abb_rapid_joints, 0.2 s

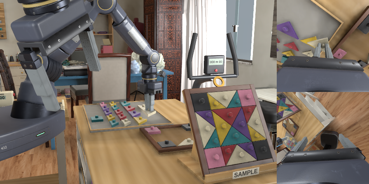R joints 6 43 9 42 -3 95 -3, 603 -236 1125, 0 39 -92, 4 -92 -39, 110. L joints 12 35 -48 96 18 44 7, 350 528 881, 0 0 -100, 94 -35 0, 14. Torso joints 531. Base. Camera 919 -591 1197, -48 86 -19, 87 49 -1
T_ROB_R: MoveAbsJ [6.4,43.1,8.6,41.8,-3.1,95.4,-2.7], vmax, fine, tool0;
T_ROB_R: g_MoveTo 110.0;
T_ROB_L: MoveAbsJ [12.1,34.7,-48.2,96.0,18.2,44.0,6.8], vmax, fine, tool0;
T_ROB_L: g_MoveTo 13.9;
Set_torso [531.3];
Set_base [0.0,0.0,0.0];

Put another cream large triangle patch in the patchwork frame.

T_ROB_L: MoveAbsJ [4.1,36.3,-48.7,97.8,17.8,43.0,14.3], vmax, fine, tool0;
T_ROB_L: g_MoveTo 11.3;
Set_base [0.1,0.0,0.0];
